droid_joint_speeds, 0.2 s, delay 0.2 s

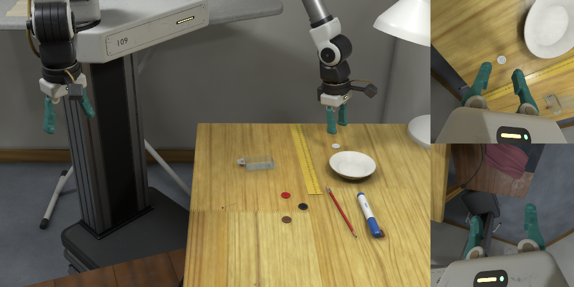R joints 37 19 2 122 -1 39 -34, 346 -377 251, 0 0 -100, 0 -100 0, 72. L joints 6 66 -1 81 2 25 -3, 548 240 66, 15 2 -99, 10 -100 0, 36. Torso joints 722. Camera 1243 -843 814, -61 58 -54, 69 72 -1

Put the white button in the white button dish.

[0.00, 0.00, 0.00, 0.00, 0.00, 0.00, 0.00, 0.00, 0.00, 0.05, 0.00, -0.04, 0.00, -0.01, 0.00, 0.50, 0.000]
